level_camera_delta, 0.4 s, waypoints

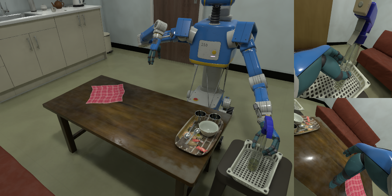R 39 475 1271, 0 100 0, -50 0 -86, 96, tips 15 -12 123, 21 106 124, 4 106 125. L 479 671 633, -70 53 -48, -57 0 82, 33, tips 15 -21 124, 21 -69 125, 4 -70 125. Base. Camera 768, -2 52 85, 100 4 0

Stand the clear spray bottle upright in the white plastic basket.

R500500500 L500505500500500500485t502483496i499511497m500505499 B500500500
